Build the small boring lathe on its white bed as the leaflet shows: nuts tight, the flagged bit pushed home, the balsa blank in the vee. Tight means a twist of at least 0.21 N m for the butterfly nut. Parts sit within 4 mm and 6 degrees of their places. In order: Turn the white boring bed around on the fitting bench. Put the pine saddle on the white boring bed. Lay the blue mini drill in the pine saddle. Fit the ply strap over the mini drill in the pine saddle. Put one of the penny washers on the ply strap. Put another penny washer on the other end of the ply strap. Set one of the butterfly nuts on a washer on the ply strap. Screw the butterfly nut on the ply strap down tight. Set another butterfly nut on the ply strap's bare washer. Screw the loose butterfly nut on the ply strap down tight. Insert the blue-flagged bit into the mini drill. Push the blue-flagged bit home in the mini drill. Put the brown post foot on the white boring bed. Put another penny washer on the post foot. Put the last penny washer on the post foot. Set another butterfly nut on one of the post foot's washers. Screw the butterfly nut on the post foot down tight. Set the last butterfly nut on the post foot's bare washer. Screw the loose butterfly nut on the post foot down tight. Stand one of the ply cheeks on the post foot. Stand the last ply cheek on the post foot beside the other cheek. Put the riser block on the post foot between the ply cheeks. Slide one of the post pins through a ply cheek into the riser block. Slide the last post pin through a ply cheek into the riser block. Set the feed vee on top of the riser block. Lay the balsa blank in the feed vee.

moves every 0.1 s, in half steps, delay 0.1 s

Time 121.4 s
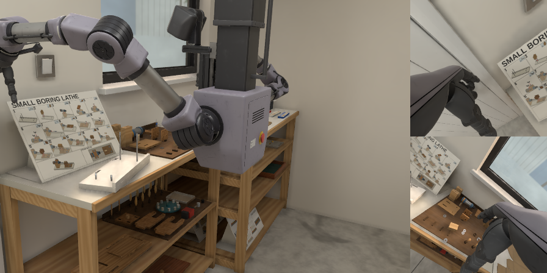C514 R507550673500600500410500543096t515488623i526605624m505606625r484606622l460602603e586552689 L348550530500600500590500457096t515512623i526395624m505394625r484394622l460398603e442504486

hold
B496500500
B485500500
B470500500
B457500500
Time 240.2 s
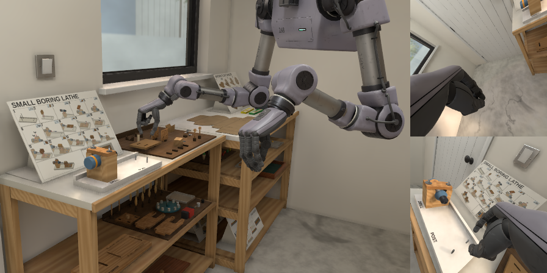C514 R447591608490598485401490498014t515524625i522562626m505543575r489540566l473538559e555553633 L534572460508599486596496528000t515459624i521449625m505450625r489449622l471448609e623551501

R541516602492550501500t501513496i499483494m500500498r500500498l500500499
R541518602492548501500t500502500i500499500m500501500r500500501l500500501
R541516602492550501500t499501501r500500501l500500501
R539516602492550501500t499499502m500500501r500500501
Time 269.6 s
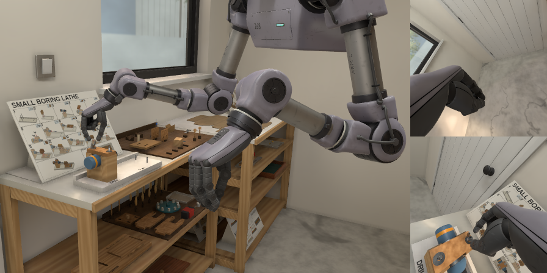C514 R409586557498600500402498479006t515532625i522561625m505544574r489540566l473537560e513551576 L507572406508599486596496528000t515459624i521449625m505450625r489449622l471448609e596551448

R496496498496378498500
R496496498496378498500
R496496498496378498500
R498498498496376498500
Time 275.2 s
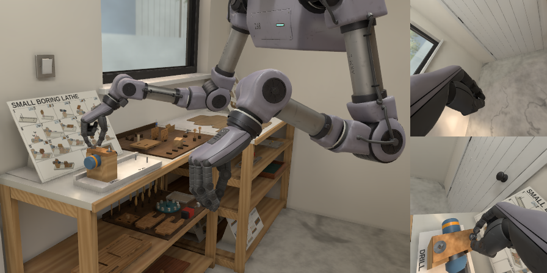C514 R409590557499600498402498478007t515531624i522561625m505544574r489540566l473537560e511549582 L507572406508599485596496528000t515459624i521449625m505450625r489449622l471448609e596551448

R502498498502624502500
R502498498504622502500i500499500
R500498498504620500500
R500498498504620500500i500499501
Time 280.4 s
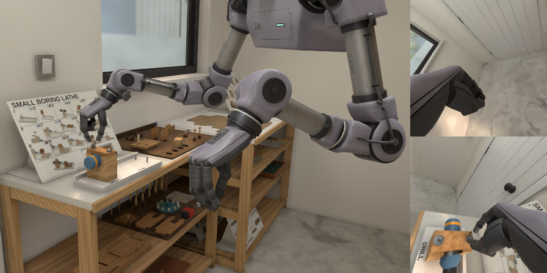C514 R408586557499600500420499440006t515531625i522562626m505544574r489540566l473537560e508547586 L507573406508599486596496528000t515459624i521449625m505450625r489449622l471448609e596551448

R496496498496378498500
R496496496496378498500
R498496496496380498500
R500498494498384498500
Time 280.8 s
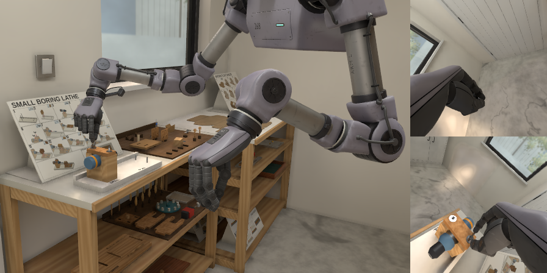C514 R408586557500600499494499400006t515531625i522562626m505544574r489540566l473537560e489537588 L507573406508599485596496528000t515459624i521449625m505450625r489449622l471448609e596551448

R500508494498424498500
R502520496
R504520502
hold
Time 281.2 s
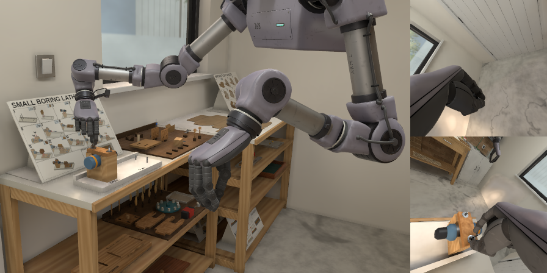C514 R408589556501600498537497407006t515531625i522562626m505544574r489540566l473537560e474529575 L507572406508599485596496528000t515459624i521449625m505450625r489449622l471448609e596551448

hold
hold
R498506500500548500500
R498510502502596500500
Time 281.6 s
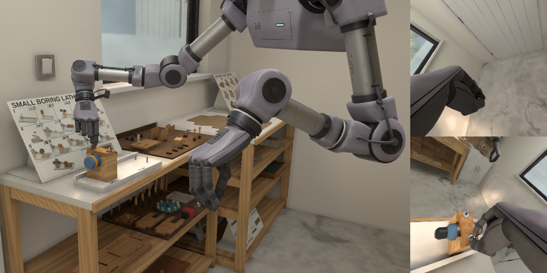C514 R408589556501600498535498406006t515531625i522562626m505544574r489540566l473537560e474529575 L506572406508599485596496528000t515459624i521449625m505450625r489449622l471448609e596551448

R507510508500618498500
R504502504498622500500i500499500
R504502502498624502500
R504500500498620502500
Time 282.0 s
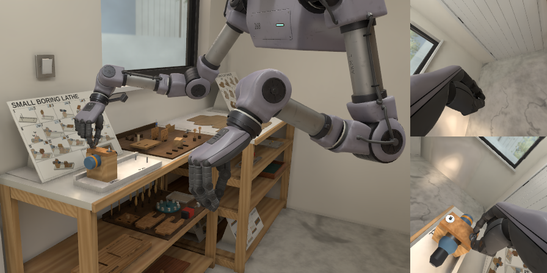C514 R408590557501600499463499407007t515531625i522562626m505544574r489540566l473537560e494540589 L506572406508599486596496528000t515459624i521449625m505450625r489449622l471448609e596551448

R504500500498620502500i500498500
R504500500500622504500
R504500498502622504500
R504500498502622502500i500498499
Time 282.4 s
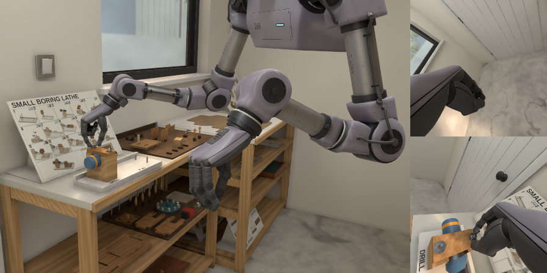C514 R409590557498600498402498478007t515531625i522562626m505544574r489540566l473537560e511549581 L507572406508599485596496528000t515459624i521449625m505450625r489449622l471448609e596551448

R502500498502624500500
R502500498502622500500t501501499
R502500498504620500500
R502500498504620500500
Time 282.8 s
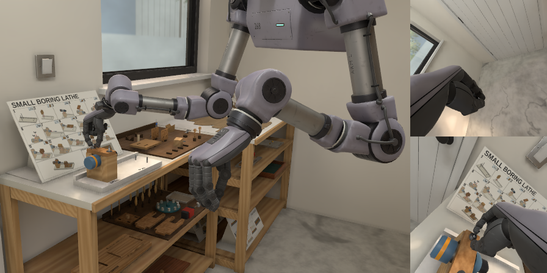C514 R409591557498600499421499561007t515531624i522561625m505544574r489540566l473537560e511552559 L507572406508599485596496528000t515459624i521449625m505450625r489449622l471448609e596551448

R500498496504624500500
R500496498504608500500
R500490500502524500500
R500484502502436498500t500501501
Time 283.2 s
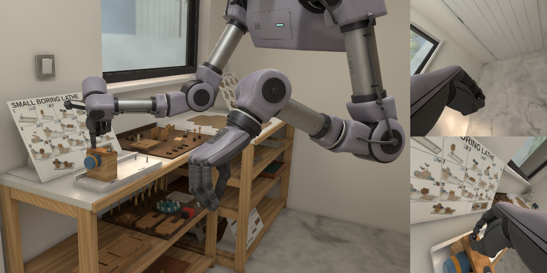C514 R409590556498600502485498599006t515531624i522561625m505544574r489540566l473537560e496545545 L506572406508599485596496528000t515459624i521449625m505450625r489449622l471448609e596551448

R504484506502390498500
R500482504500380500500i500501500
R498484504500378502500t500499500
R496488504498378502500t500499500
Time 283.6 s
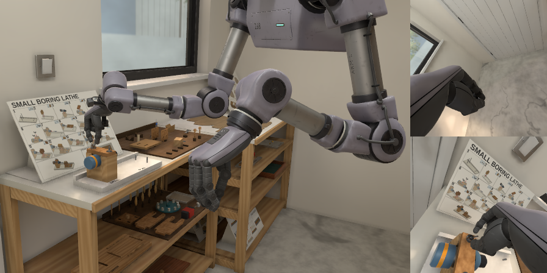C514 R410587557499600501421498562005t515532625i522561625m505544574r489540566l473537560e508551554 L507572406508599486596496528000t515459624i521449625m505450625r489449622l471448609e596551448

R496492502498378502500
R494494500498376500500
R496498498498378500500
R496498500496380500500
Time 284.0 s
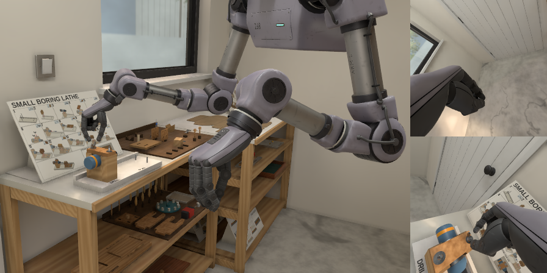C514 R409586557498600500401498489006t515531625i522561625m505544574r489540566l473537560e512551576 L507572406508599486596496528000t515459624i521449625m505450625r489449622l471448609e596551448

R496498500496378500500
R496496498496378498500
R496496496496380498500
R496496498496378498500
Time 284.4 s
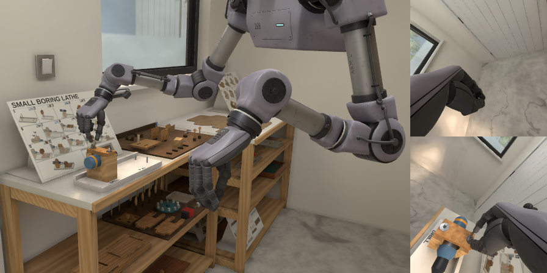C514 R408586557499600499454499411006t515531625i522561625m505544574r489540566l473537560e500542591 L507573406508599486596496528000t515459624i521449625m505450625r489449622l471448609e596551448

R498496496498380498500
R500498494498384498500
R500510494498424498500
R500522498500478498500
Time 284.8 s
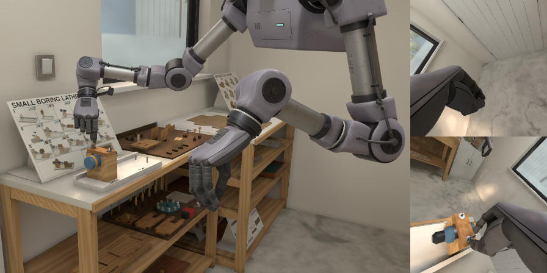C514 R408586556500600498533498406006t515531625i522561625m505544574r489540566l473537560e478532579 L506572406508599485596496528000t515459624i521449625m505450625r489449622l471448609e596551448

R504524504502540498500
R502516502500586498500
R504508504500608498500
R502504502498614500500
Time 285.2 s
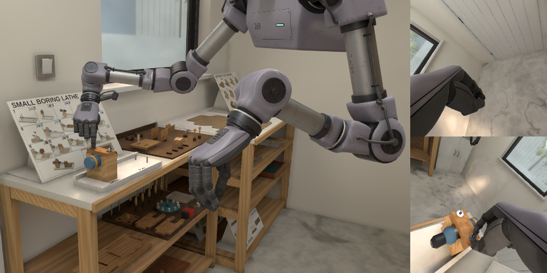C514 R408590557501600498499498400006t514531625i522561625m505544574r489540566l473537560e482534582 L507573406508599486596496528000t515459624i521449625m505450625r489449622l471448609e596551448

R504502500498614502500
R504500502498614502500i500500501
R502498500498612502500t501501499
R502498500500606502500
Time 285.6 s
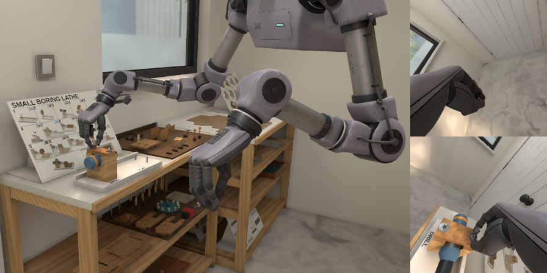C514 R408591557499600498427498432007t514531625i522562626m505544574r489540566l473537560e503544590 L507572406508599486596496528000t515459624i521449625m505450625r489449622l471448609e596551448

R502498500500570502500
R500498498500528502500t502501500
Ri500499499
Rt502502500
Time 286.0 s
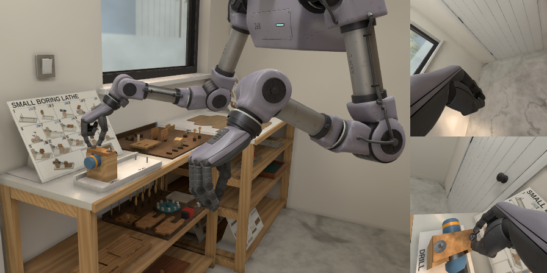C514 R409591557498600498406498467007t515530624i522562626m505544574r489540566l473537560e512549582 L507572406508599486596496528000t515459624i521449625m505450625r489449622l471448609e596551448

hold
hold
hold
Rt502503500
Ri500499500
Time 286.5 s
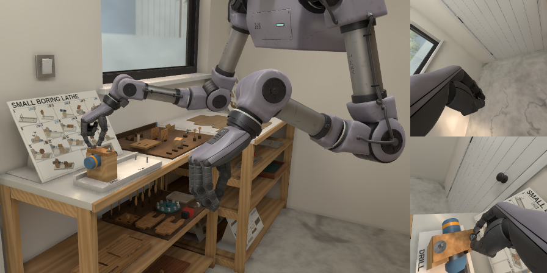C514 R409590557498600499406498467007t515531624i522562625m505544574r489540566l473537560e512549582 L507572406508599486596496528000t515459624i521449625m505450625r489449622l471448609e596551448

hold
hold
Rt501503499
R498500500500508500500i500498500
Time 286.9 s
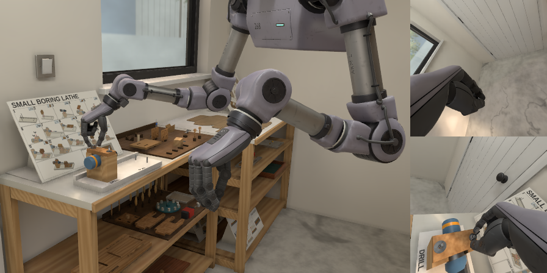C514 R409590557498600499406498467007t515531625i522561626m505544574r489540566l473537560e512549582 L507572406508599486596496528000t515459624i521449625m505450625r489449622l471448609e596551448

R500498500500524500500t501504499
R500498500500536500500
R502498500500540500500t500507498i499494498m500500499r500500499l500500499
R500498500500540500500t501509498i499492497m500500497r500500497l500500497
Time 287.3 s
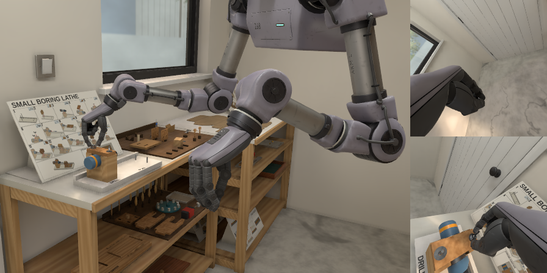C514 R409590557498600499401498484005t515532624i522561626m505544574r489540566l473537560e513550578 L507572406508599485596496528000t515459624i521449625m505450625r489449622l471448609e596551448

R500500500502540500500t501506499i500494498
R500500500502540500500t501502500i500497499m500500497r500500497l500500497
R502500500502540500500t501501500i500497499m500500497r500500497
R502500500500540500500i500498500m500500497r500501498l500501498
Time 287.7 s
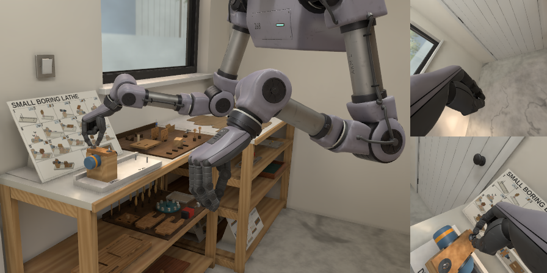C514 R409590557498600499400498510000t514536624i521559625m505544571r489540563l473537557e514552570 L507572406508599485596496528000t515459624i521449625m505450625r489449622l471448609e596551448

R502500500500540500500t501500500m500500499l500501499
R502500500502538500500i500499500r500501501l500501500
R502500498502538500500t501499500m500500502l500500501
R502500500502540500500r500500502l500500502
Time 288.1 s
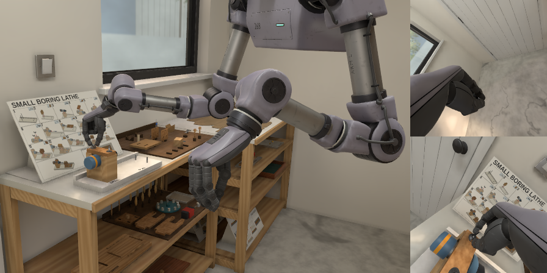C514 R409590557497600500408498540001t514535624i522559626m505544569r489541562l473538555e513552562 L507572406508599485596496528000t515459624i521449625m505450625r489449622l471448609e596551448

R500500500500540500500m500500502
R500500500500540500500i500499499r500499502
R502500500500540500500m500500501l500500501
R502500500502540500500m500500501
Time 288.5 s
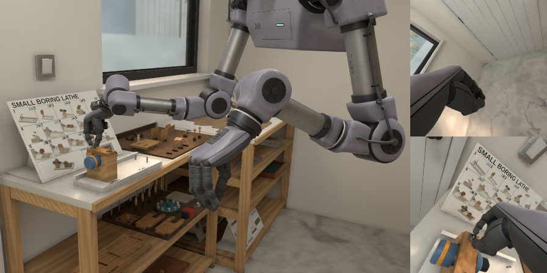C514 R409590557497600501424498565002t514534624i522559625m505544571r489540564l473538557e510552556 L507572406508599485596496528000t515459624i521449625m505450625r489449622l471448609e596551448

R502500500502538500500i500499500
R502500500500540498500t502502500i500497500
R500500500500540498500t502503499i500496499m500500498r500501498l500500499
R500500500502540500500t502502500l500500498
